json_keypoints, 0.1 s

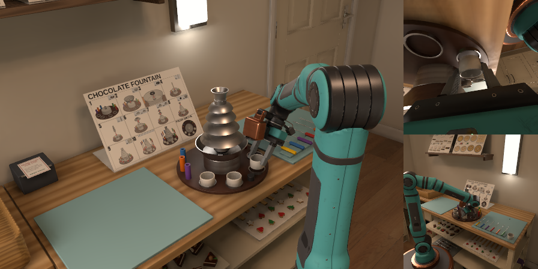R 385 -260 58, 15 55 -82, -97 26 0, 49. Camera -136 676 729, 56 -69 -47, -79 -61 -5
{"arm": {"points": [367.2, -326.6, 156.9, 418.0, -269.2, 58.4, 351.6, -251.4, 58.5]}}

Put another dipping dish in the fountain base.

{"arm": {"points": [367.2, -326.1, 153.8, 413.2, -267.5, 55.3, 356.5, -252.3, 55.3]}}
